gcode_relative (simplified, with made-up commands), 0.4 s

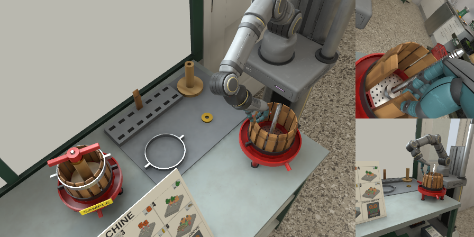R 446 185 176, -2 2 -100, -72 69 3, 2, tips 12 29 104, 20 44 105, 6 43 105. Base. Camera 1014 494 1024, -37 -46 -80, -73 69 -6

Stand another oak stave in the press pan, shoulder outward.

G91 G1 X0.0 Y0.6 Z-2.0 A0.0 B0.0 C0.0 S4.4
M100 (thumb) 0.2 -10.5 2.5
M100 (index) 1.1 5.9 2.1
M100 (middle) 1.2 8.2 3.6
